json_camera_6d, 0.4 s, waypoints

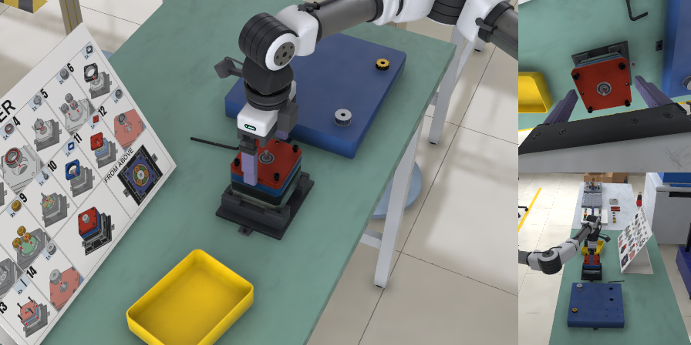R 12 -30 1275, 0 68 73, 45 -65 61, 104. Camera 1024, 1 -68 -73
{"arm": {"position": [0.012, -0.030, 1.275], "rotation": [-0.895, -0.329, 0.303, 0.447, -0.653, 0.611], "gripper": 0.104}}

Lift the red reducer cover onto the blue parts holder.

{"arm": {"position": [0.012, -0.026, 1.278], "rotation": [-0.894, -0.332, 0.299, 0.447, -0.651, 0.613], "gripper": 0.104}}
